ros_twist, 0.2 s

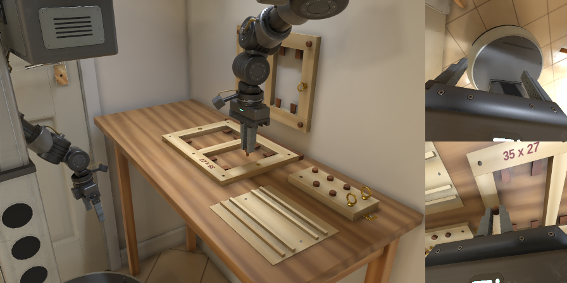R 418 -286 875, 0 0 -100, 12 99 0, 14. L 139 172 540, 11 -14 -98, 0 -99 15, 110. Base. Camera -198 -891 1270, 58 71 -41, 77 -63 0

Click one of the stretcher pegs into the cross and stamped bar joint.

right_twist: {linear: {x: -0.100, y: 0.229, z: -0.009}, angular: {x: 0.00, y: 0.00, z: 0.00}}
right_gripper: {position: 0.000}
left_twist: {linear: {x: 0.000, y: 0.000, z: 0.000}, angular: {x: 0.00, y: 0.00, z: 0.00}}
left_gripper: {position: 0.110}
cmd_vel: {linear: {x: 0.000, y: 0.000}, angular: {z: 0.00}}
